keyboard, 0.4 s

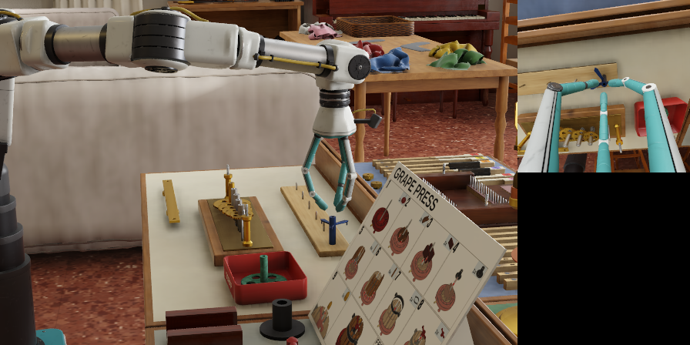R 142 517 1666, 0 100 0, -47 0 -88, 23, tips 0 -18 200, 15 9 199, -15 9 200. Camera 616, 0 26 97, 100 2 0

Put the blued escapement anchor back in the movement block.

> a1 f15 s1 q1
